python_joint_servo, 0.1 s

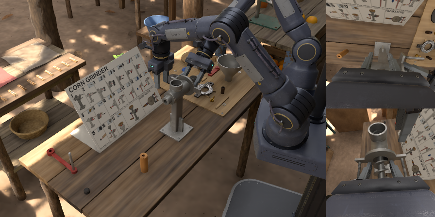R joints -1 40 12 109 55 23 62, 477 31 1016, 20 74 -64, 97 -26 -1, 52. L joints -18 47 -6 72 -16 67 7, 568 108 1042, 0 0 -100, -25 -97 0, 43. Torso joints 593. Base. Camera 93 1148 1856, 32 -70 -64, -91 -41 -1
right.servo_j([-0.017, 0.705, 0.211, 1.909, 0.951, 0.399, 1.090])
right.gripper.move(0.052)
left.servo_j([-0.310, 0.818, -0.103, 1.251, -0.287, 1.171, 0.114])
left.gripper.move(0.043)
torso.move(0.593)
base.move(0.000, 0.000, 0.000)

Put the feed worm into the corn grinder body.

right.servo_j([0.045, 0.668, 0.208, 1.947, 0.943, 0.432, 1.048])
